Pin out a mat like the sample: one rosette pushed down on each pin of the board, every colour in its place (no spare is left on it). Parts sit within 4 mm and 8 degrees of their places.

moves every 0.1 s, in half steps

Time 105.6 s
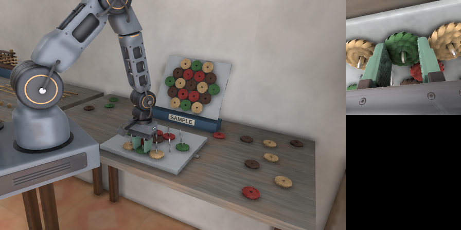C522 R477624470500600500411500546038e455494453

R498526499
R498524499
hold
hold
R498490499500500500530
R506458499
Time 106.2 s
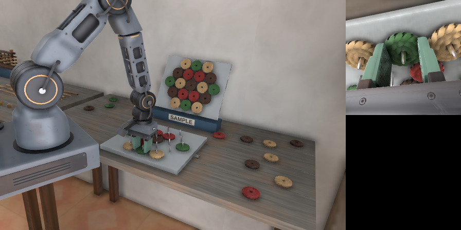C522 R476623470500600500411500546038e454494452

R539442503
R573450507
R594472509
R599488508
R602496507
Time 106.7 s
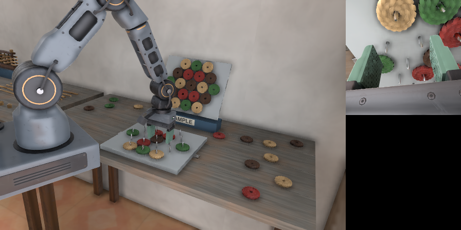C522 R496613472500600500411499546068e456492447

R602500507
R601500509
R601500509
R601502509
R602502507
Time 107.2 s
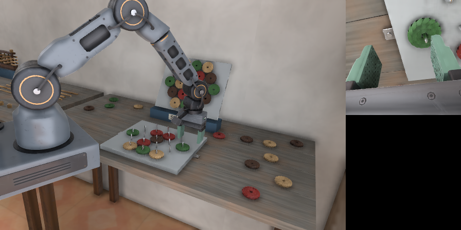C522 R524613474499600500411499546068e469505447

R602500507
R598500510
R582500508
R561500506
R532500503
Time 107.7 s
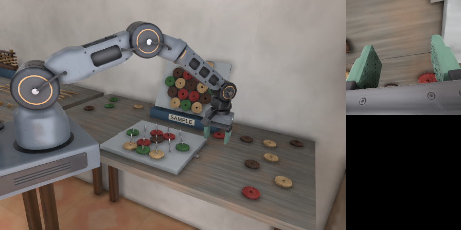C522 R548613476499600500411499546068e480523448

R509500501
hold
R500500500498500499500
hold
R499500502
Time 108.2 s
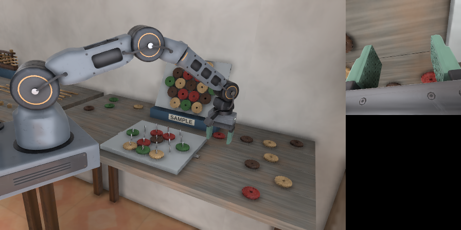C522 R549613476500600500411500546068e480524448

hold
hold
B504500500
B514500500
B528500500
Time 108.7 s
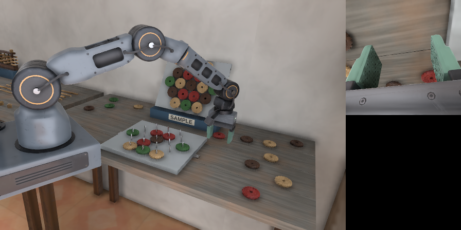C522 R551612478500600500411500546068e482524450

B541500500
B551500500
B556500501
B556500501
B553500501
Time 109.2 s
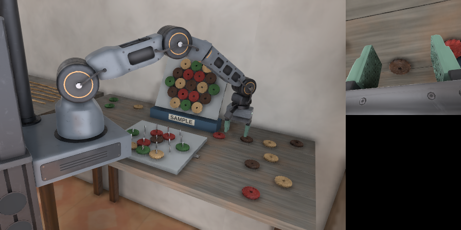C522 R572613496500600500411500545068e503524467

B545500500
B534500500
B520500500
hold
hold
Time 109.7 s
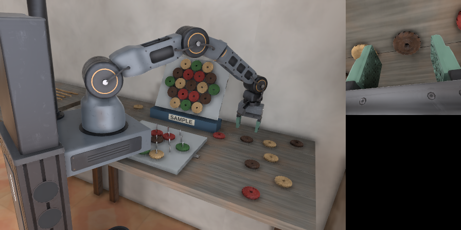C522 R584613506500600499411500545068e515524477

hold
hold
R510526517
R517548531
R521560539
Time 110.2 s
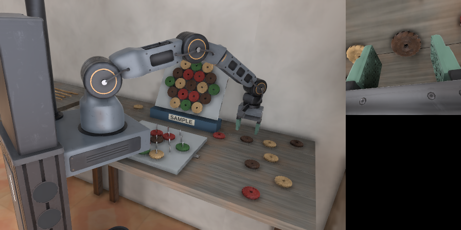C522 R586618509500600500411500545068e517531479

R519556535
R510544521
R504532508
R502522501
R500518500
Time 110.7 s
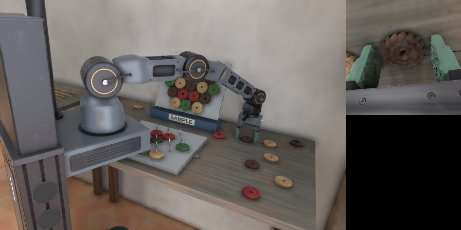C522 R589628514500600500411500545068e518546482

R500510500
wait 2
R500500500500500500460
R500500500500500500460
R500500500500500500460
hold
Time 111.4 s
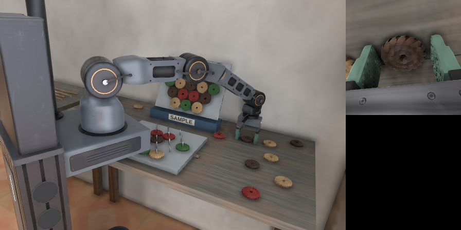C522 R589630515500600500411500545065e518547482

hold
R500500500500500500460
R500500500500500500490
R500500500500500500490
R500496500500500500490
R500478500
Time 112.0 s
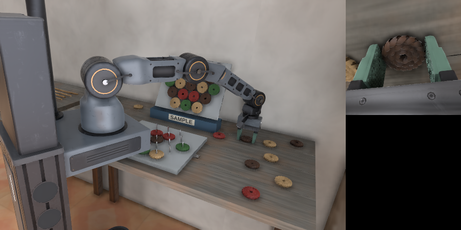C522 R589630515500600500411500545055e518547482

R497456498
R480438493
R458430487
R434440483
R419462480
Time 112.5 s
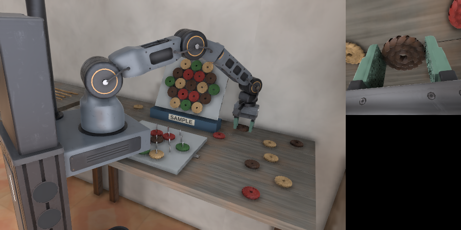C522 R582616513500600500411500545055e514523480

R411482477
R407494476
R405498475
R408500475
R408500475
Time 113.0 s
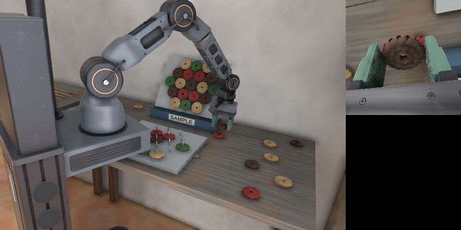C522 R555612505500600500411501546055e502503478

R407500476
R407500476
R408502475
R408502475
R409502476
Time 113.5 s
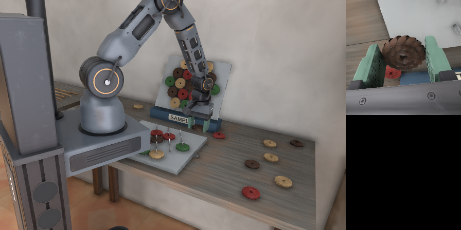C522 R529613498500600500411501546055e490491475

R426506480
R446510487
R473508493502500501500
hold
hold
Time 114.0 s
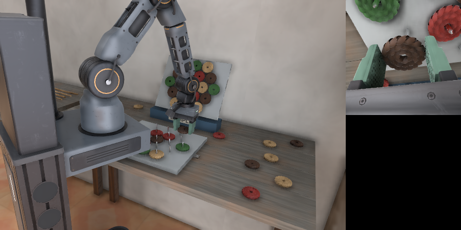C522 R516614495500600500411500545055e486488475

hold
R491508499
R484518499
R488518499
R496514499
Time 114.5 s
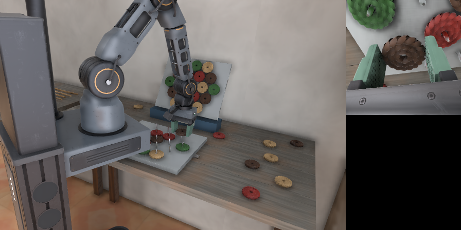C522 R514617494500600500411500545055e487489476

R500514500
R500516500
R500516500
R500516500
hold
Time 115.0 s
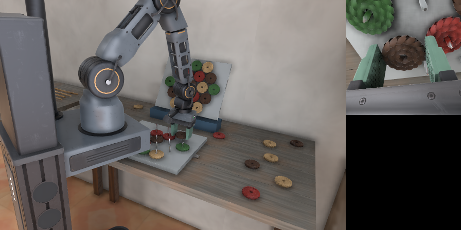C522 R514621494500600500411500546055e490492478

R498512499
hold
hold
R500504500499500502510
R500500500499500502507
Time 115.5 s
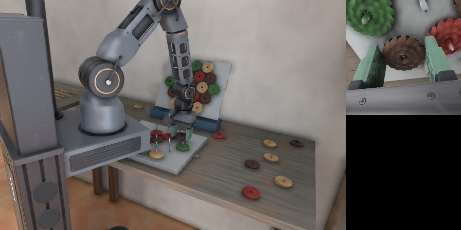C522 R514621494500600500411500546055e490492478

hold
hold
hold
R500496500
R500484500
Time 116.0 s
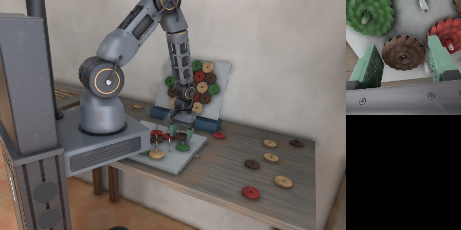C522 R514621494500600500411500546062e490492478

R500474500
R498482499
hold
hold
hold
R501500498500500500476
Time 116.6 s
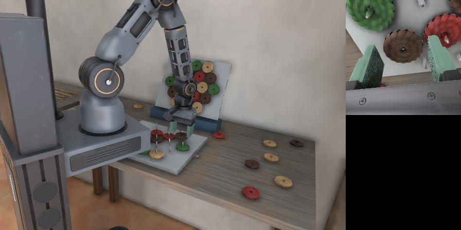C522 R514617494500600500411500546062e487489476

hold
hold
hold
hold
hold
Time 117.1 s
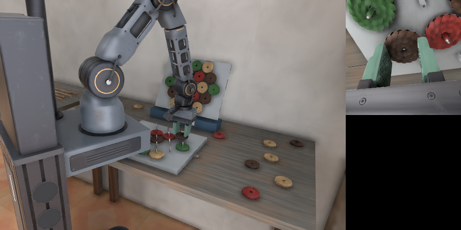C522 R514617494500600500411500546038e488489476

R500508500
R500520500
R500530500
R500534500
R500536500
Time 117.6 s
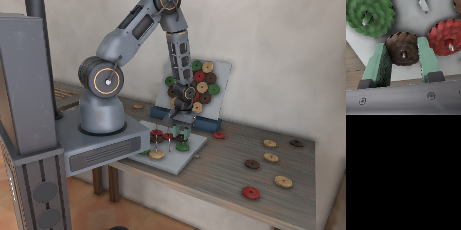C522 R514622494500600500411500546038e491493478

R500530500
R500520500
R500500500
R500500500
hold
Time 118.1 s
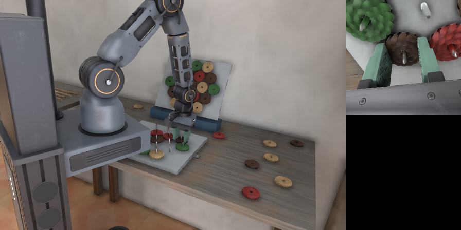C522 R514624494500600500411500546038e492494479

hold
hold
R500478500500500500530
R505456496
R532450478
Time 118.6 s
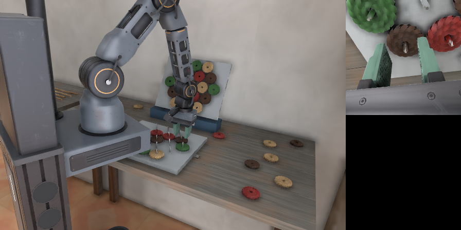C522 R515618493500600500411500545038e489491477

R561458457
R578474447
R582488442
R583498441
R586500440
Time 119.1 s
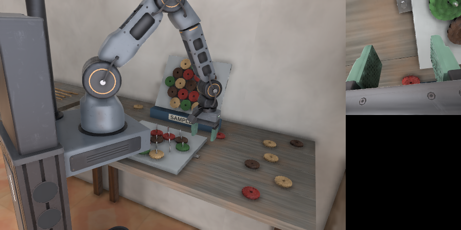C522 R537612478499600500411499546068e494490465

R586500440
R584502442
R583502441
R583502441
R584500442
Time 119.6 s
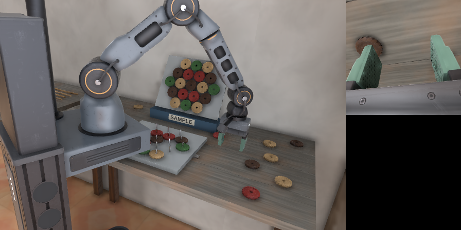C522 R561612462499600500411499545068e505499456

R584500442
R584500442
R584502442
R583504443
R582508442
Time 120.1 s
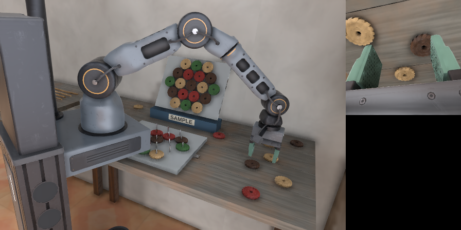C522 R585613446499600500411499545068e515513448

R578524444
R570540451
R549550468
R526550484
R509530494
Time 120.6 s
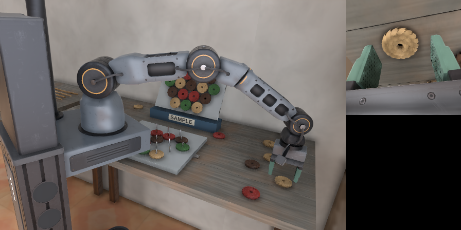C522 R598624436499600500411499545068e523535443

R503510500
hold
R499500502498500499500
R499500502
hold
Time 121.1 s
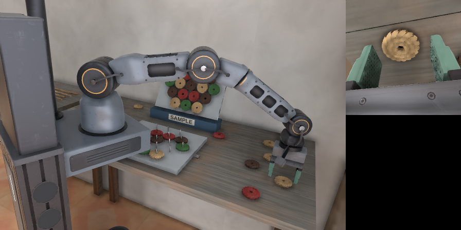C522 R598624437500600500411500545068e523536443

R502500501
R508504503
R512508504
R508516503
R502522501
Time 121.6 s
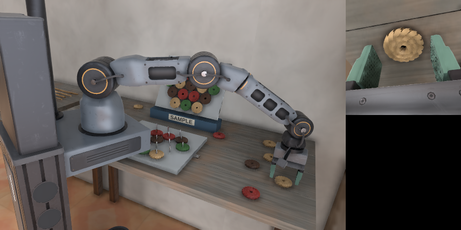C522 R600627437500600500411500545068e524540443

R500524500
R500518500
R500510500
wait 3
R500500500500500500460
R500500500500500500460
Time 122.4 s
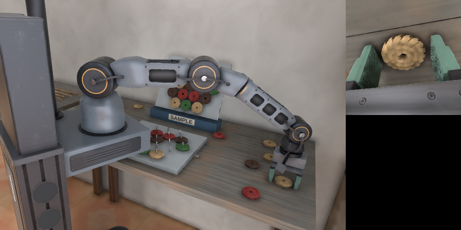C522 R600630437500600500411500545068e525543443

R500500500500500500460
hold
R500500500500500500460
R500500500500500500460
R500500500500500500490
R500500500500500500490
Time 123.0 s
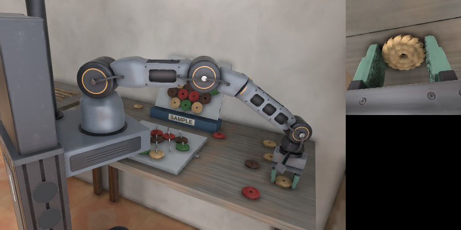C522 R600630437500600500411500545055e525543443

R500488500500500500490
R500468500
R487444505
R463426518
R439430531
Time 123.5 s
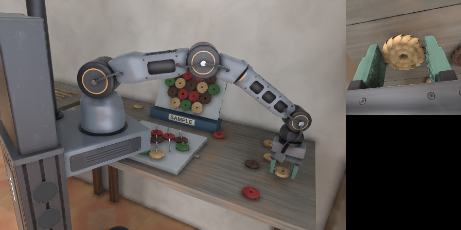C522 R597619439500600500411501545054e522529444

R420454542
R408478548
R404492550
R402498549
R402500549502500501500
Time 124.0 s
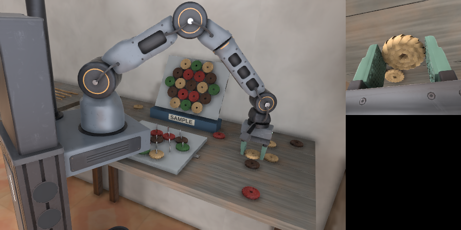C522 R572612451501600499411501546054e510505450

R403502552
R404502550
R402500549
R402500549
R404500550
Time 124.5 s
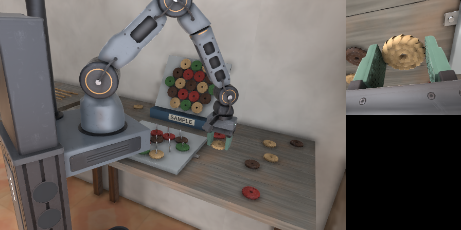C522 R544612465501600500411501546054e498492457

R404500550
R402500549
R402500549
R404502550
R404504550
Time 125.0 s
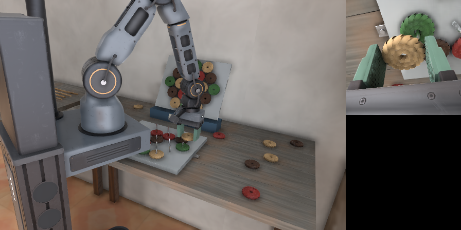C522 R517613478501600500411501546054e486485466

R415506545
R434512535
R458512522
R483506510
hold
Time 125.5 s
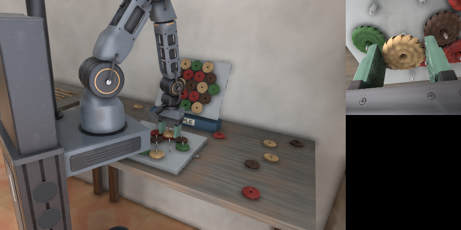C522 R502615486500600500411500546054e481484472

hold
hold
hold
R499514502
R499526502
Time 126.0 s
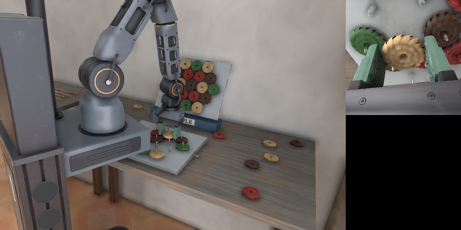C522 R502617486500600500411500546054e482485473

R502524501
R502518501
R500516500
R500516500
R500516500
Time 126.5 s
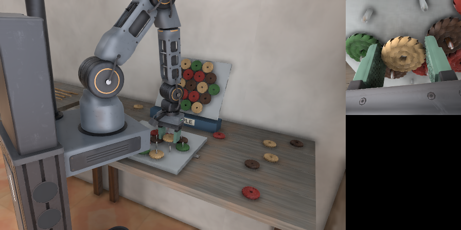C522 R502621486500600500411500546054e486488476

hold
R500506500500500500490
R500506500500500500490
R500506500500500500490
hold
hold
R500504500500500500510
R500500500500500500509
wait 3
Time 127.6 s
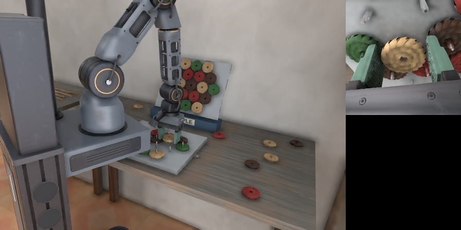C522 R502621486500600500411500546062e487489476

R500496500
R500482500
R500470497
R500478497
hold
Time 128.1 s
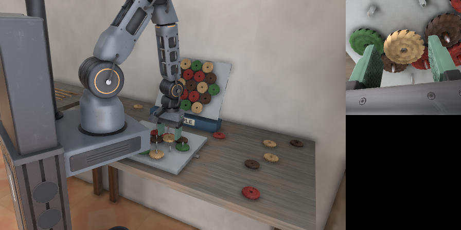C522 R502617486501600500411500546062e483485473

R500500500
hold
R500500500500500500476
hold
R500500500
hold
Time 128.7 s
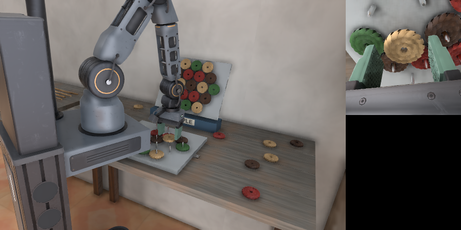C522 R502617486500600500411500546059e483485473

hold
hold
hold
hold
R500502500
R500516500
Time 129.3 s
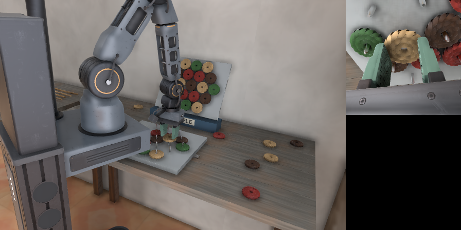C522 R502617486500600500411500546038e483485473

R500532500
R500540500
R500546500
R500540500
R500528500
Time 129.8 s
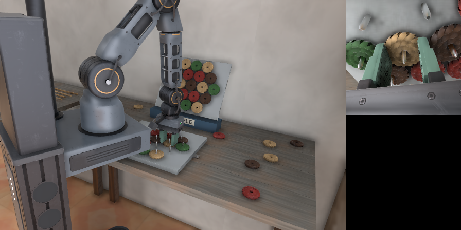C522 R502624486500600500411500546038e489491477

R500524500
hold
hold
R500490500500500500530
R497458505
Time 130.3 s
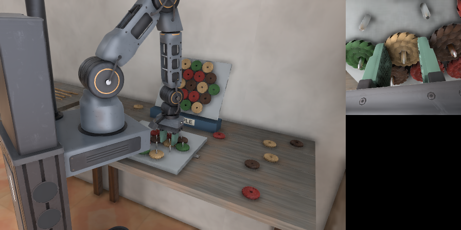C522 R502623486500600500411500546038e488490476

R484442537
R471448573
R465470595
R461488602
R458498602
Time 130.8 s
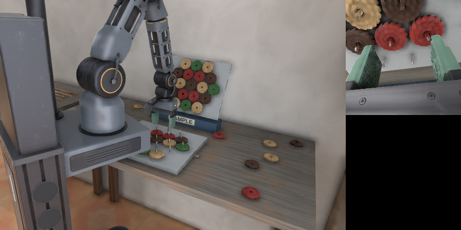C522 R494612505500600500411500546068e474484481

R458500602
R460500603
R460500603
R460500603
R460500603
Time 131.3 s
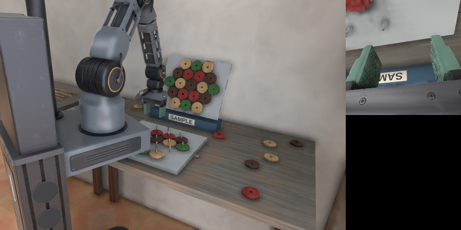C522 R483612533501600500411501546068e466489494

R460500603
R460500603
R458500602
R458500602
R461502602
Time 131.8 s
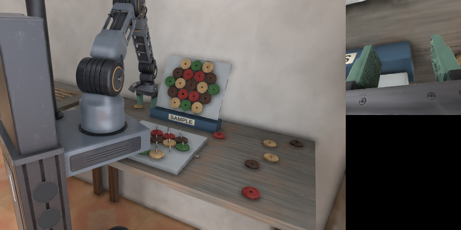C522 R471612561500600500411500546068e460499507

R461502602
R461502602
R460506599
R463522596
R467540586
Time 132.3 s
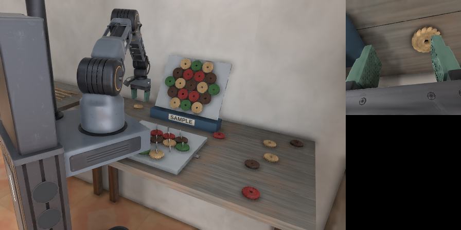C522 R460615589500600500411500546068e454516520

R478550560
R487550532
R496532512
hold
hold
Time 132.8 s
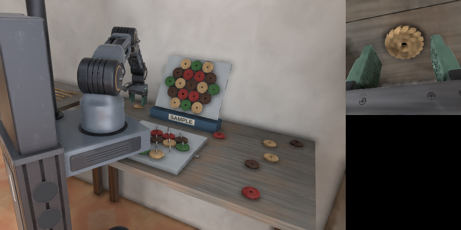C522 R456624598500600500411500545068e452531526

hold
R499516502
R499530502
R500528500
R500518500
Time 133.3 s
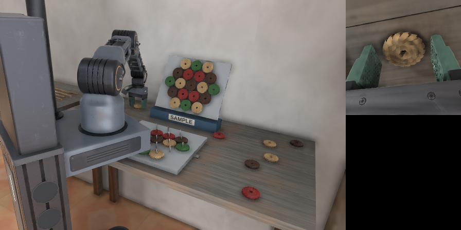C522 R456629598500600500411500545068e452534526

R500510500
hold
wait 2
R500500500500500500460
R500500500500500500460
R500500500500500500460
